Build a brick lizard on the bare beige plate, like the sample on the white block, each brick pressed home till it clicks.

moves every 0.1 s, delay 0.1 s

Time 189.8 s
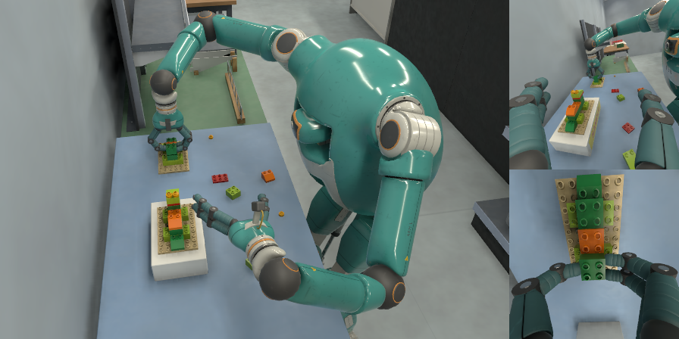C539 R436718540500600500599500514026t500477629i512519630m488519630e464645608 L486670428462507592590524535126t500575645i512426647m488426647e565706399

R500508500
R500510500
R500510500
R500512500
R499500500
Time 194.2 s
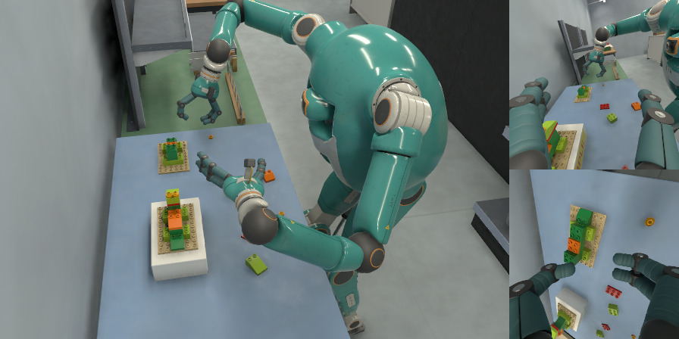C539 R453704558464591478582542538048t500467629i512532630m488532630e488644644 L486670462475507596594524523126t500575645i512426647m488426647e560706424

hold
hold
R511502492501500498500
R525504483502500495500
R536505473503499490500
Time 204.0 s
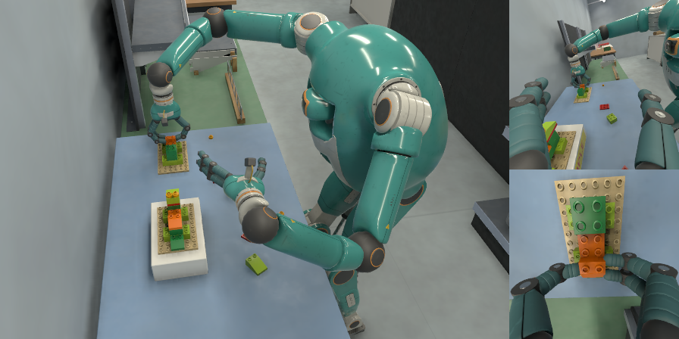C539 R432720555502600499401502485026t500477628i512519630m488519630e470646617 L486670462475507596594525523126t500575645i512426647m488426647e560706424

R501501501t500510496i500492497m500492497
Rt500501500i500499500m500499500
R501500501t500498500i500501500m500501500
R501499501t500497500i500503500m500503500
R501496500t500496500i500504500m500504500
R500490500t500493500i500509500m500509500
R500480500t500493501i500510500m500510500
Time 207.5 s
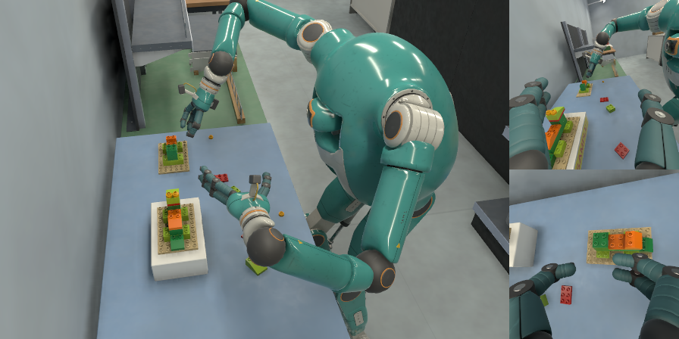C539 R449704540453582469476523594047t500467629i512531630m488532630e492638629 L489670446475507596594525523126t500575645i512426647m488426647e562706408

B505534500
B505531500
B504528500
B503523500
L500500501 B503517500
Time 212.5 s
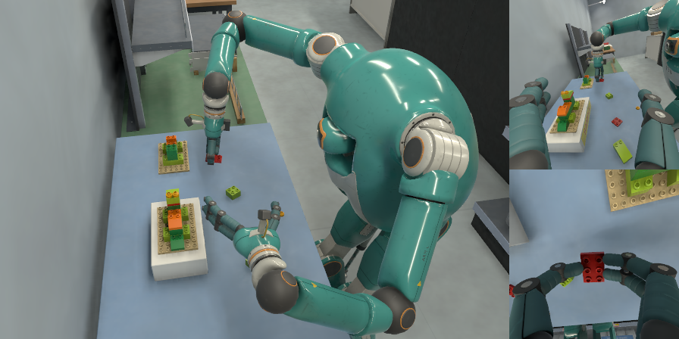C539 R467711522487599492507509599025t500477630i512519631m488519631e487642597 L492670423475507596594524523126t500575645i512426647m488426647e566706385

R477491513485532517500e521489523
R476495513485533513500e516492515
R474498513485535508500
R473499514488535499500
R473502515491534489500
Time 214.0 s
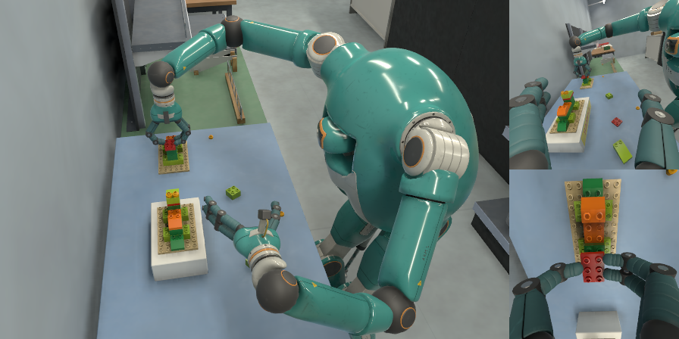C539 R435711539500600501599500516025t500477630i512519631m488519631e484644594 L492670423475507596594524523126t500575645i512426647m488426647e566706385

hold
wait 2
R501502502499501500500
R502505504499502500500
R502505504499502500500
R500503501
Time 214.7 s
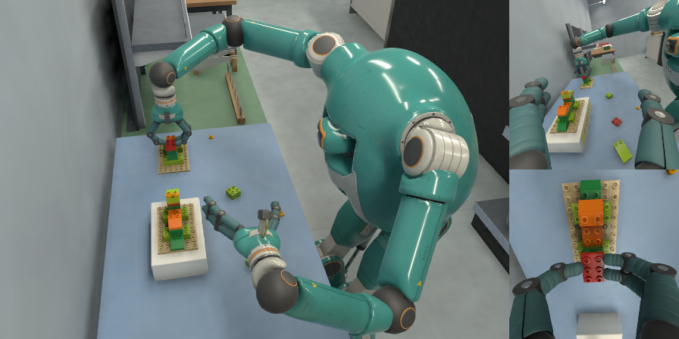C539 R436712540499600500599501515025t500477630i512519631m488519631e485644595 L492670423475507596594524523126t500575645i512426647m488426647e566706385

R500502499
R500502499
R500503500
hold
R500502500
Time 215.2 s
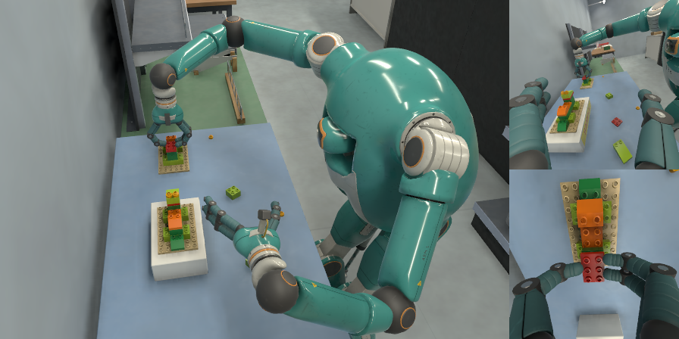C539 R436714540499600500599501514025t500477630i512519631m488519631e485645595 L492670423475507596594524523126t500575645i512426647m488426647e566706385

hold
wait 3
R500502500i500495498m500495498
R500504500i500495497
R500506500
R500508500t500506498m500495498
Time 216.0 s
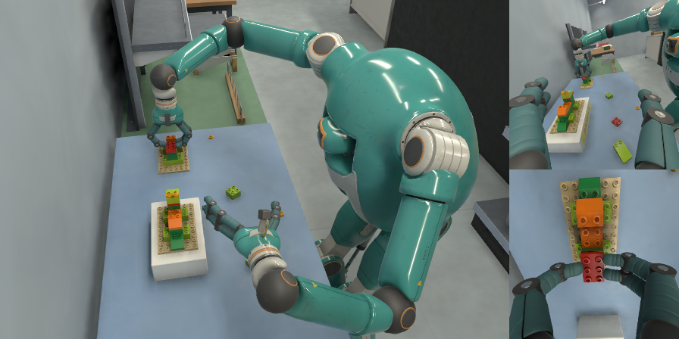C539 R436714540499600500599501514025t500477630i512519630m488519631e485645595 L492670423475507596594525523126t500575645i512426647m488426647e566706385

R500510500
R500510501
R500512501
R500514501
R499501500
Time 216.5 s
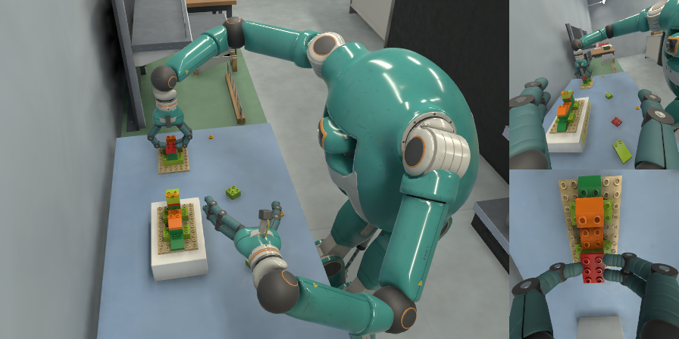C539 R436715540498600499599502514026t500477629i512519629m488519629e485646595 L493670423475507596594525523126t500575645i512426647m488426647e566706385

hold
R499501500
hold
hold
hold
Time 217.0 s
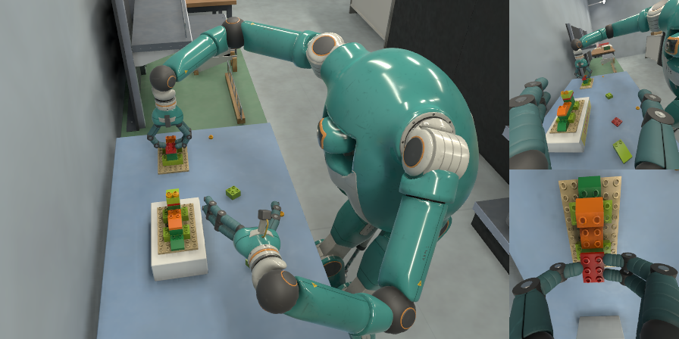C539 R436715540499600500599501514025t500477630i512519630m488519630e485646595 L492670423475507596594524523126t500575645i512426647m488426647e566706385

R501501501t500504498i500497499m500497499 L497506491495498499500
Rt500501500i500499500m500499500 L493513481488495498500
R500500501t500499500i500501500m500501500 L490518472480492497500
R500499501t500497500i500503500m500503500 L489520468474489497500
R500495500t500496500i500505500m500505500 L490520468470485497500
R501490499t500492500i500509500m500509500 L490520470469483498500
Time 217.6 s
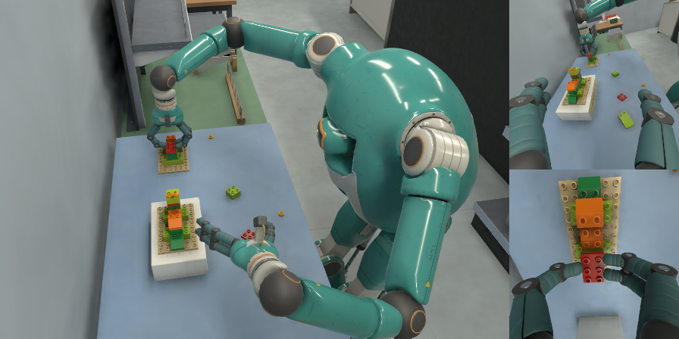C539 R436715540499600500599501514027t500476630i512520630m488520630e485646595 L488677413465533588592528526126t500575645i512426647m488426647e568699377

R504483494500499500500t500491501i500510500m500511500 L491520472469482499500
R509478487499498502500t500494501m500508500 L491520473469482500500e514486487
R518481471497497509500t500497500 L491520474469481502500e513490491
R528489458494496515500t500500499 L491521473470480504500e513494493
R532497452489494519500 L491522472471480506500e513499497
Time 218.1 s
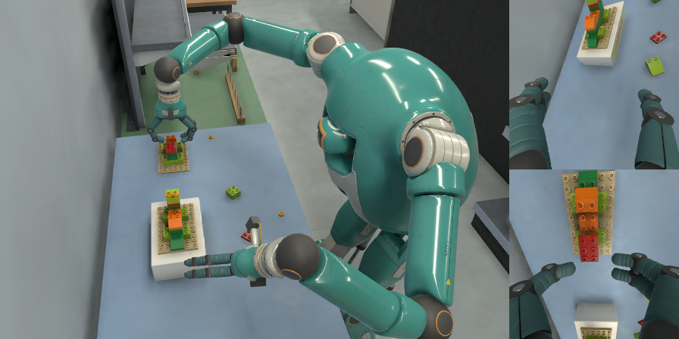C539 R440706533494600498598507517047t500466631i512531630m488531631e486642596 L482689396443572541582545535126t500575645i512426647m488426647e575690368

R531500452484493519500 L490523471472481507500e511504501
R531500451481492515500 L489522471475483508500e509508505
R532502451480491511500 L490523472479485508500e508512507
R532501450484490507500 L492517477485490506500e505511506
R533501448488489503500 L495512485491494503500
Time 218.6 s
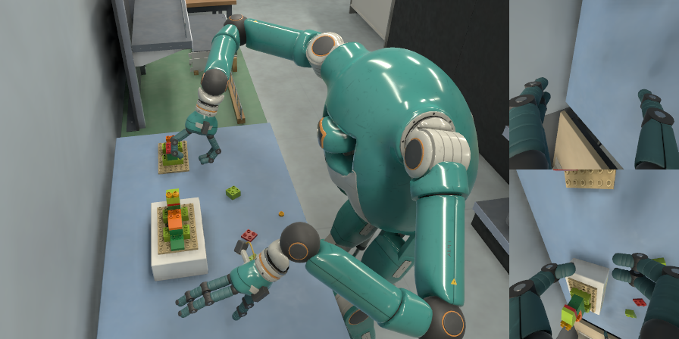C539 R456705506467589468589541521047t500467630i512531630m488532631e488646598 L476700380430569485563571532126t500575645i512426647m488426647e581692369

R532500447492489501500 L497505492496497502500
R533500448494489499500e482523463
R533500448495489498500e482519459 L500501499
R533501447496489497500e483517454
R533501447502489495500e482511441
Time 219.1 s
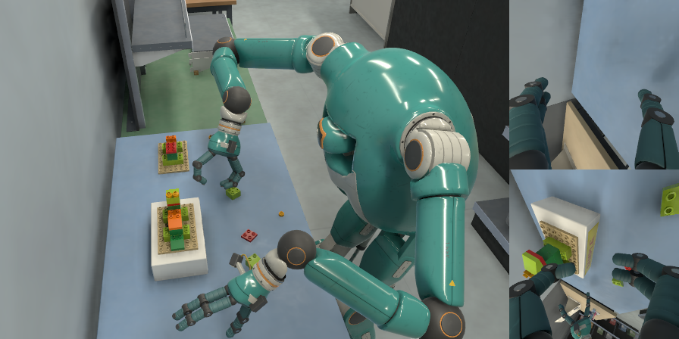C539 R474705478474582449583546532047t500467630i512531630m488532631e479658581 L475703375428565475558576530126t500575645i512426647m488426647e582694370

R532499447510490493500e482501427
R531499449519492492500e487489412
R530501451526493492500e496481402
R529506453529493493500
R528515456528494494500
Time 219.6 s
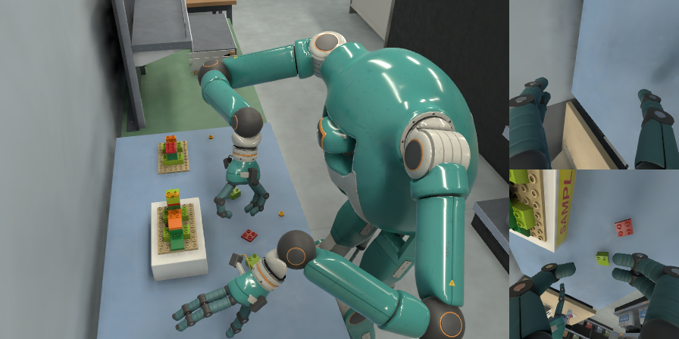C539 R490705450493594467581525554047t500467630i512531630m488532631e471656540 L475703375428565475558576530126t500575645i512426647m488426647e582694370

R521527466521495496500
R513539479513497498500
R506537490506498500500
R501525497
R499513499500500500500
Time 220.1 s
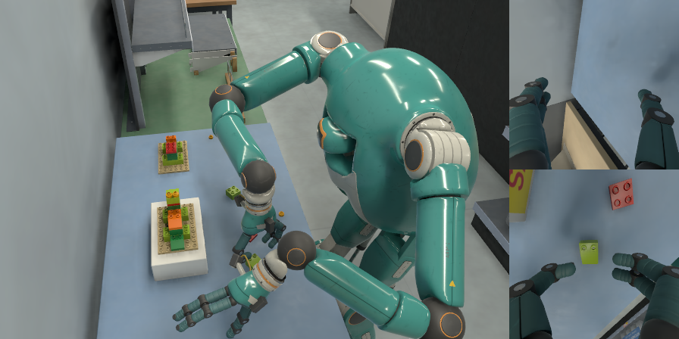C539 R500720436501600500576499565047t500467630i512531630m488532631e482658508 L475703375429565475559575530126t500575645i512426647m488426647e582695370

R500505500
hold
hold
hold
R497504498499501501500t500504500i500495501m500495500
R495509496499502501500
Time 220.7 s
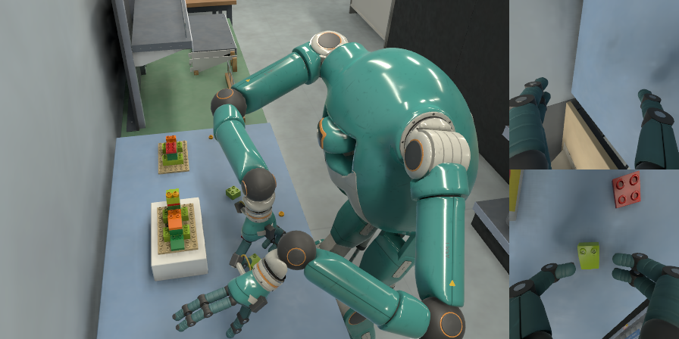C539 R500724436501600500576499565047t500467630i512531630m488532631e482659507 L475703375428565475558575530126t500575645i512426647m488426647e582695370

R497514497i500495500m500495500
R499515499t500506500i500495500m500495500
R500512500i500495500m500495500
R500508500i500495500m500495500
Rt500503500i500495500m500495500
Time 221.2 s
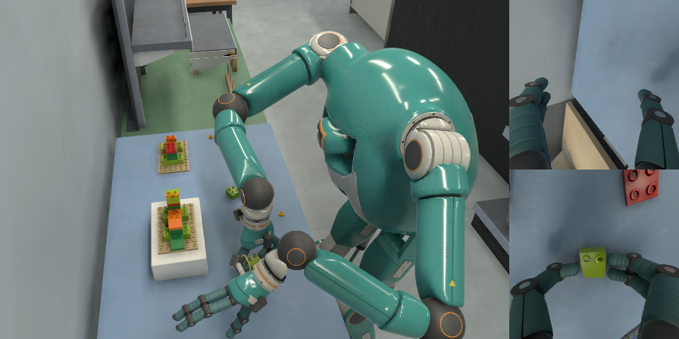C539 R499730435500600500577500563033t500474630i512524631m488524631e483663507 L475703375429565475558575530126t500575645i512426647m488426647e582695370

Ri500495500m500495500
Rt500501498i500498499m500498499
Rt500508495i500493496m500493496
Rt500515491i500488493m500488493
Rt500517491i500486493m500486493
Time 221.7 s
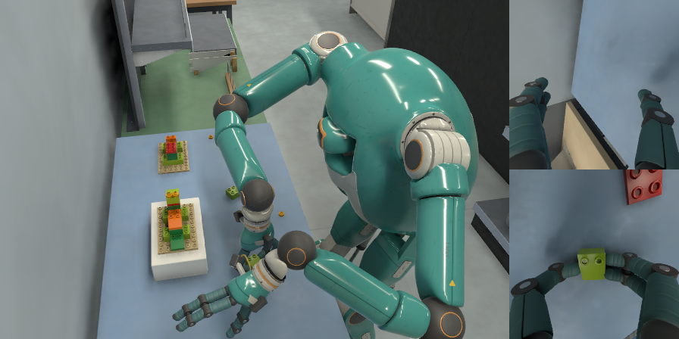C539 R499731435500600500577501563028t500475629i512520630m488520630e484663507 L475703375429565475558575530126t500575645i512426647m488426647e582695370

Rt500518492i500485494m500485494
Rt500518491i500485494
R500498500
R500486500
R499470501
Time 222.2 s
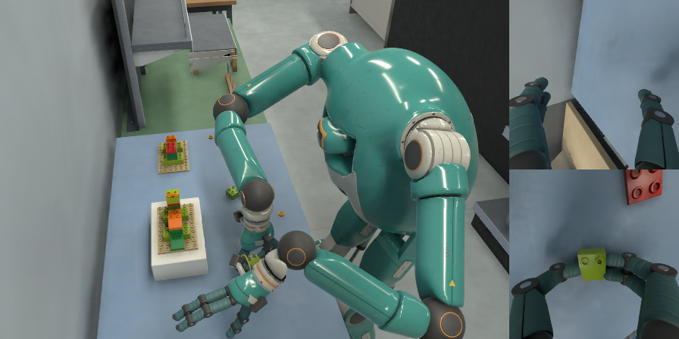C539 R499731435500600500577500563026t500477629i512519630m488519630e484663507 L475703375429565475558575530126t500575645i512426647m488426647e582695370

R495455508497502499500
R490449518492503498500
R480459531483504496500
R474475542474505494500
R471491548469506494500
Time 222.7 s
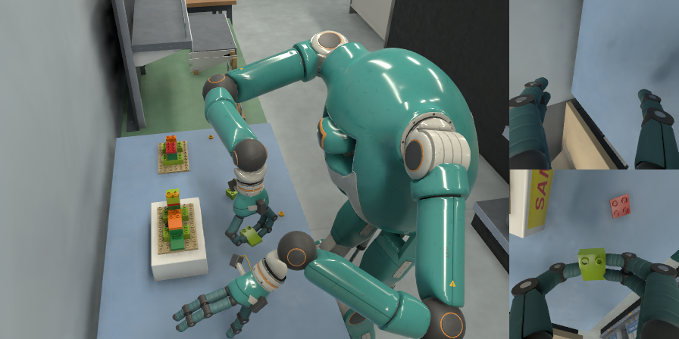C539 R494709441502599486580507560026t500477629i512519630m488519630e475655522 L475703375428565475558575530126t500575645i512426647m488426647e582695370

R470499549468506496500
R469501551474507499500
R468501553482509502500
R467501554492511504500
R467501554500511504500e520481552
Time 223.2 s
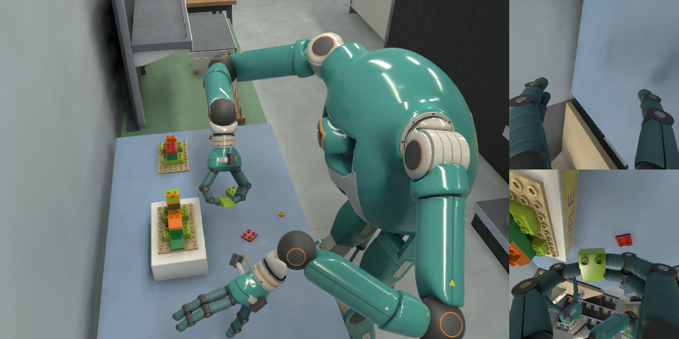C539 R479706467500581441587529540026t500477629i512519630m488519630e478665576 L475703376428565475558575530126t500575645i512426647m488426647e582695370

R467500553504511503500e519475543
R466500554505511503500e520475537
R467500554508511502500e518476530
R467500553512511500500e512477519
R468499549518510498500e503480506
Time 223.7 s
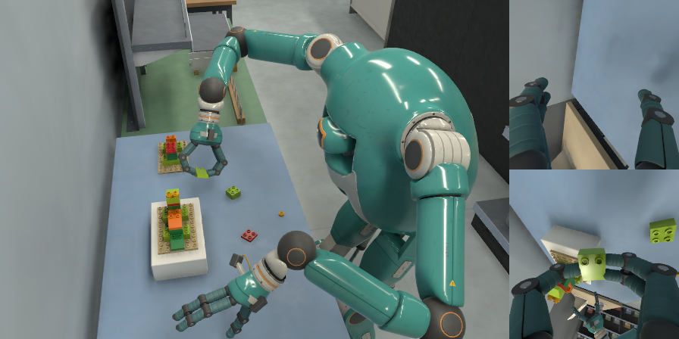C539 R461707497484583447592533523026t500477629i512519630m488519630e489653599 L475703375428565475558575530126t500575645i512426647m488426647e582695370

R469499548524510496500
R469499547526509493500
R470500546525507489500
R471502544521506486500
R474504541515505487500
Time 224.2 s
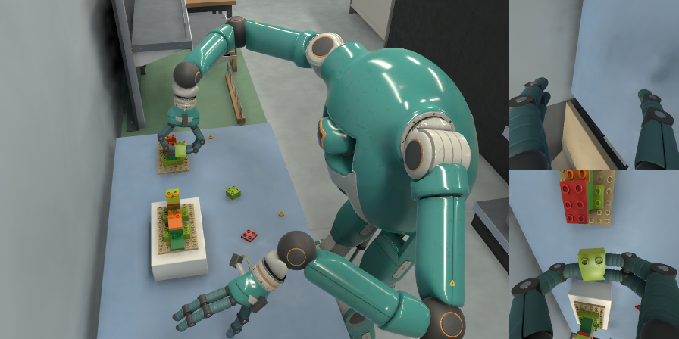C539 R444707524488598487597514518026t500477629i512519630m488519630e487646597 L475703375429565475558575530126t500575645i512426647m488426647e582694370

R482508529508503492500
R490510516503501497500
R496507506
hold
R500501499501500500500
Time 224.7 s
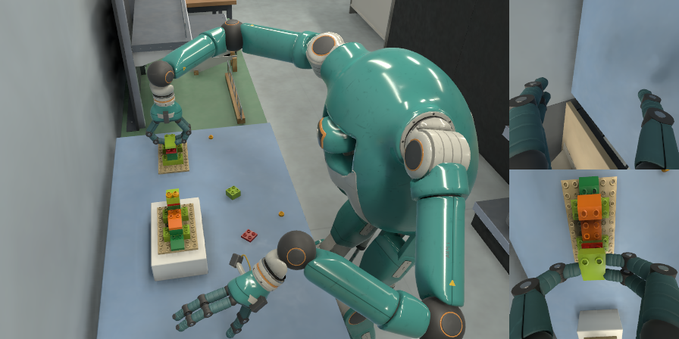C539 R436710538501600501599499514026t500477629i512519630m488519630e484647593 L475703375429565475558575530126t500575645i512426647m488426647e582694370

hold
hold
hold
hold
R499502501499500501500
R499505502
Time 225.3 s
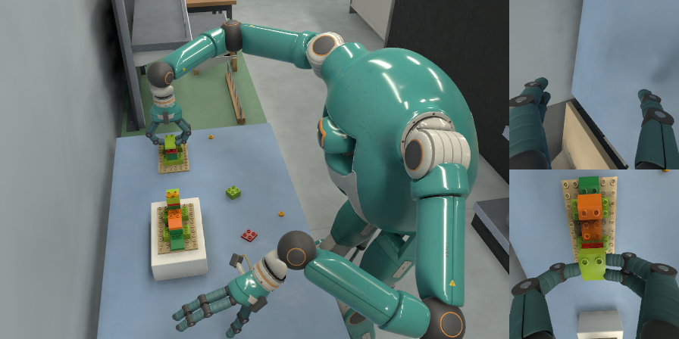C539 R436710538501600502599499514026t500477629i512519630m488519630e484647593 L475703375428565475558575530126t500575645i512426647m488426647e582694370

R500505502
R500504501
R500503500
hold
R500501500
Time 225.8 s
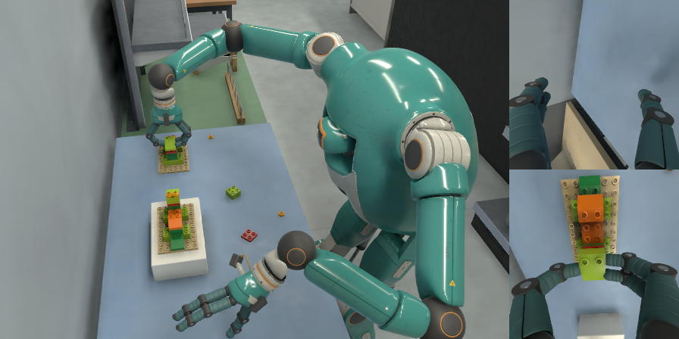C539 R436713538500600501599500514026t500477629i512519630m488519630e484648594 L475703375428565475558575530126t500575645i512426647m488426647e582694370

R500502500
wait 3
R501501500
R501500500500500501500
R501500500
hold
R500501500
hold
R500502500
hold
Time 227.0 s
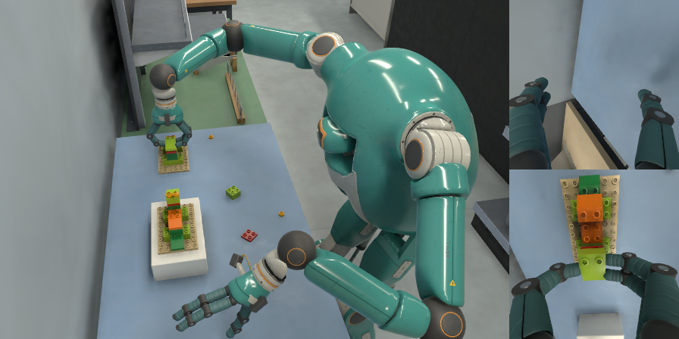C539 R436713538499600501599501514026t500477629i512519630m488519630e485648594 L475703375428565475558575530126t500575645i512426647m488426647e582694370

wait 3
R500503500
R500505500
R500508500
R500510500
R500512500
R500513500
R500514500
R500516500
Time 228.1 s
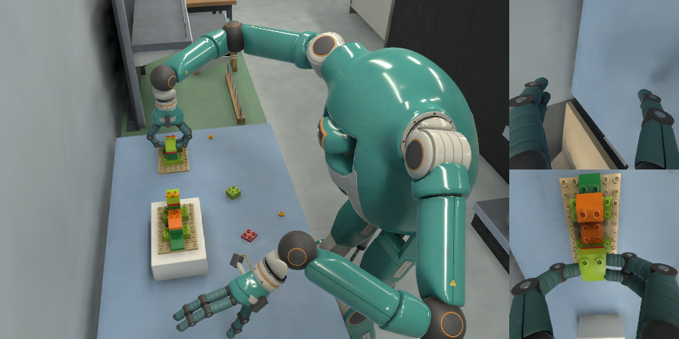C539 R436714538498600501599501514026t500477628i512520630m488520629e485649594 L475703375428565475558575530126t500575645i512426647m488426647e582694370

R500518500
R498501500500500500500 L498501500
R500500500500500499500
hold
hold
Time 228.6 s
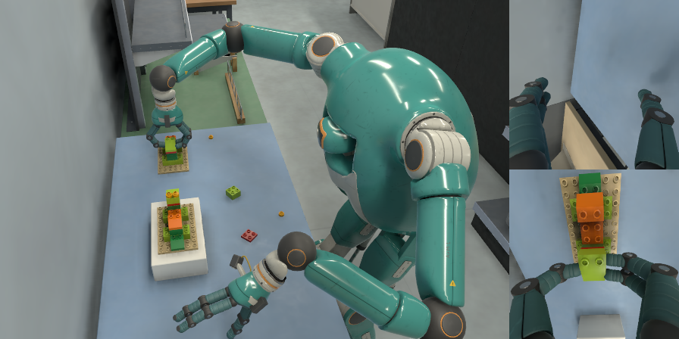C539 R436714538499600500599501514026t500477628i512520630m488520630e485649594 L475704375429565475559575530126t500575645i512426647m488426647e582695370

R500502500
hold
Rt500515493i500486494m500487494
R501502500501500500500t500507497i500494498m500494498
R501501500t500499500i500500501m500500501
Rt500498500i500502500m500502500
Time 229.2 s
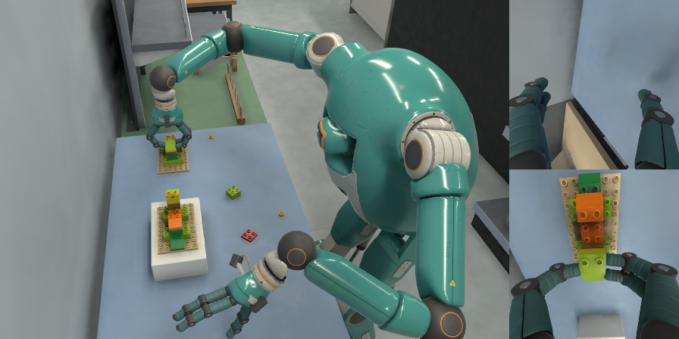C539 R436714538499600501599501514026t500477628i512520630m488520630e485649594 L475703375428565475558575530126t500575645i512426647m488426647e582694370

R501500500t500497500i500503500m500503500
R500497500t500497500i500504500m500504500
R500492500t500494501i500508500m500507500
R505484497t500496501i500506500
R512478492499498502500t500498501
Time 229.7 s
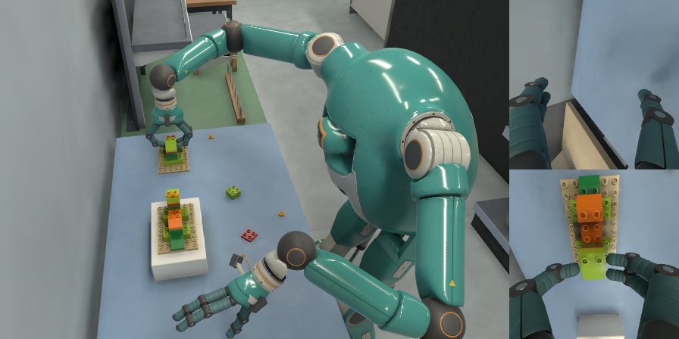C539 R436712538499600501599501514036t500472629i512524630m488524630e485648594 L475704375429565475558575530126t500575645i512426647m488426647e582695370

R526480482498495508500
R541488473496493516500i500501500
R549496467492490517500
R551499464489487514500
R551501463491486506500
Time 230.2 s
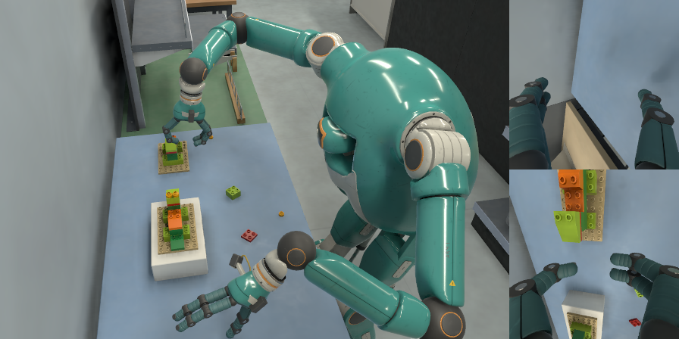C539 R451704527480598494595521523042t500470630i512529630m488528630e489643600 L475703375428565475558575530126t500575645i512426647m488426647e582694370

R549501461495485499500
R548501460500484494500e479512472
R548500459505483492500e471513455
R548500459508484492500e469514443
R549501460509484493500
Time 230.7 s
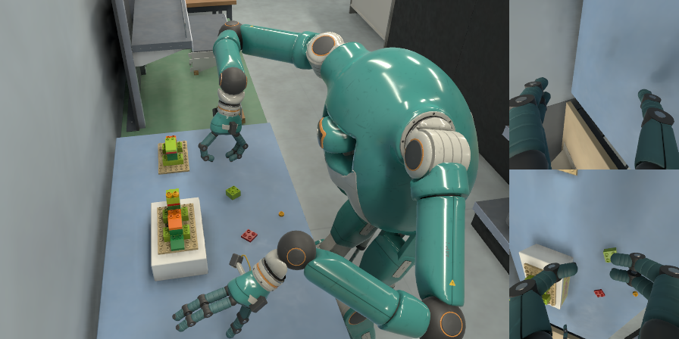C539 R478704506485597483585522547042t500470630i512529630m488528630e482649590 L475703375428565475558575530126t500575645i512426647m488426647e582694370

R551500463509485494500
R554501467510485494500
R554507470509486496500
R552516472506488498500
R539530478504490498500
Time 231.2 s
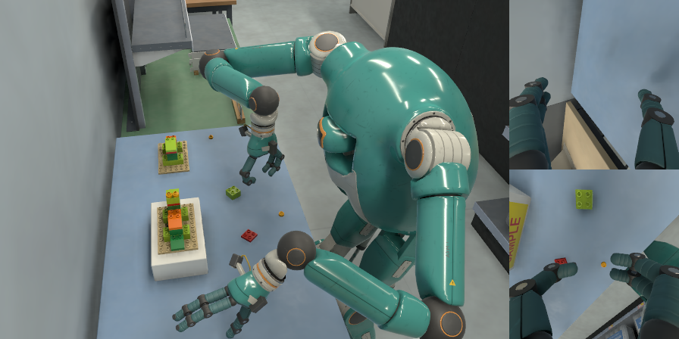C539 R506705487498600497570503571042t500470630i512529630m488528630e471655553 L475704375429565475558575530126t500575645i512426647m488426647e582694370

R523542486502493499500
R511540493500496499500
R504527498
R500514500
R499506500
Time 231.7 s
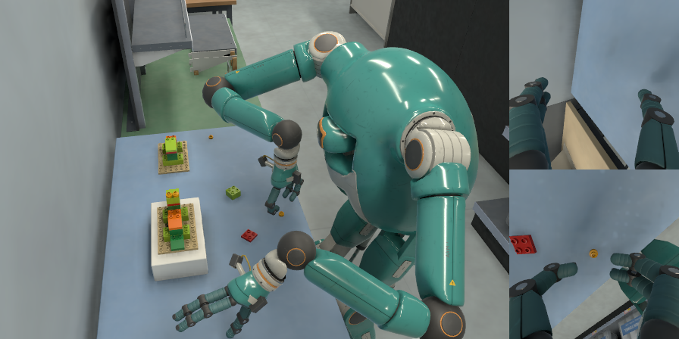C539 R518722480500600501562499579042t500470630i512529630m488528630e474668539 L475704375429565475558575530126t500575645i512426647m488426647e582694370

hold
hold
hold
R499507500t500506500i500495500m500495500
R499514501
R499515501i500495500e501505503
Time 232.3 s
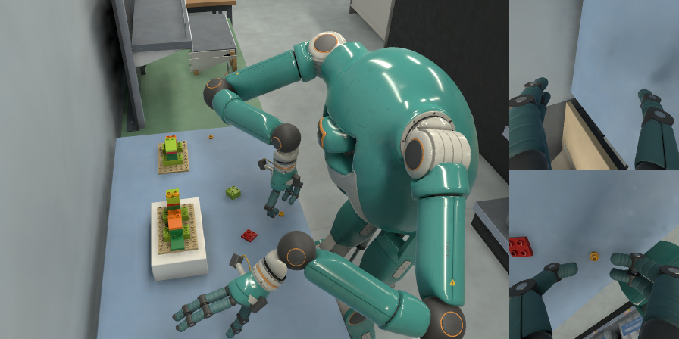C539 R518725480500600501562500579040t500471630i512528630m488528630e475669540 L475704375428565475558575530126t500575645i512426647m488426647e582694370

R499512500499500501500t500503500i500495500m500495500
R500507500i500495500m500495500
R500503500500500500500t500502500i500495500
Rt500503500i500495500m500495500
Rt500504499i500495500m500495500
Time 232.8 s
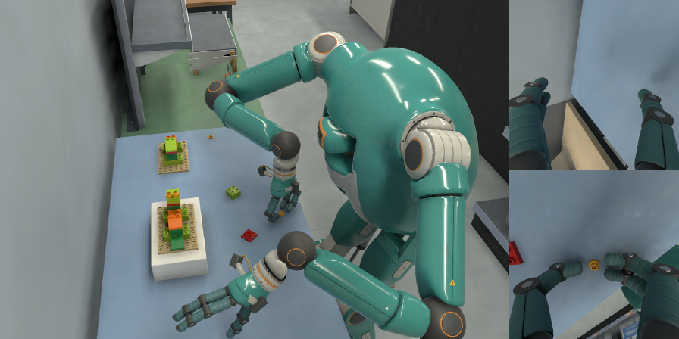C539 R518730480499600500562500579027t500476630i512520630m488520630e475671541 L475704375429565475558575530126t500575645i512426647m488426647e582694370

Rt500504499i500495500
Rt500504500i500495500m500495500
Rt500503500i500495500m500496500
Rt500504500i500495500m500496500
Rt500504500i500495500m500495500
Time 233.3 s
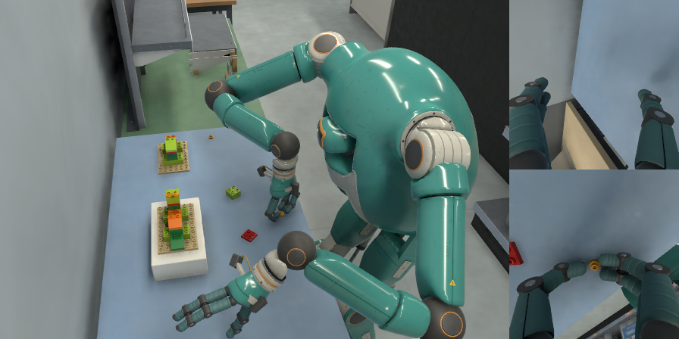C539 R517730480500600500562500579014t500482629i512513630m488514630e475671541 L475704375428565475558575530126t500575645i512426647m488426647e582694370

Rt500504500i500495500
Rt500504500i500495500m500495500
Rt500504500i500495500m500495500
Rt500501499i500499499m500500499
Rt500502498m500499498
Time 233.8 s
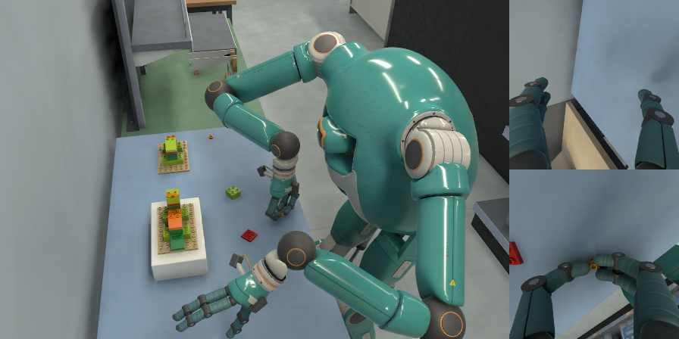C539 R518730480500600500562500579005t500486630i512508631m488509631e475671541 L475704375428565475558575530126t500575645i512426647m488426647e582694370

R500499500i500499498
R500486500t500503499i500497499m500497500
R500470501t500503499
R497453503500498500500
R492444506500495500500
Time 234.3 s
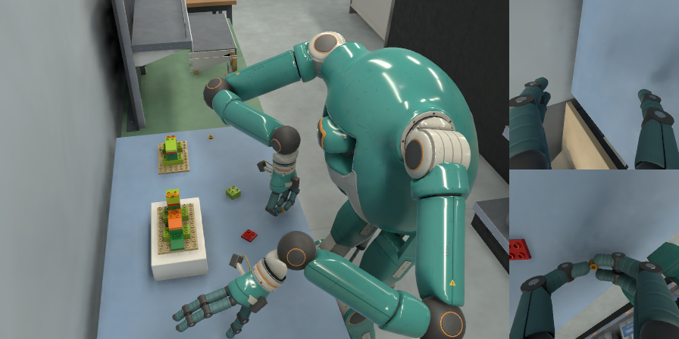C539 R517724480500600500562500579005t500486630i512508631m488509631e474668541 L475704375428565475558575530126t500575645i512426647m488426647e582694370

R478449514499490500500
R463462522497486501500
R452479527495483503500
R447493530493482505500
R447499533493481507500e516488572
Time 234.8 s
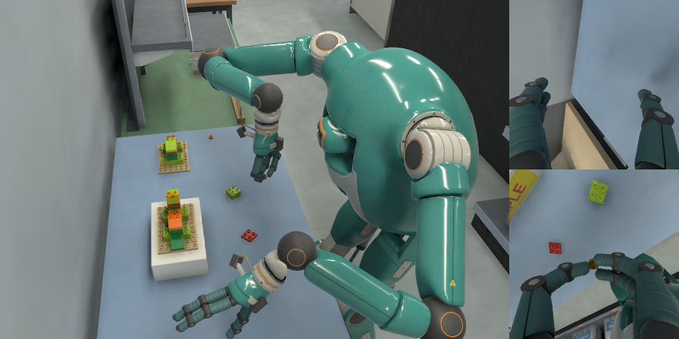C539 R503702488498600495545506589005t500486630i512507631m488509631e471652558 L475704375428565475558575530126t500575645i512426647m488426647e582694370

R450500536494480510500e522485569
R453500538496479512500e527484563
R454500539498479513500e530483556
R453500539500479515500
R454501538503480516500
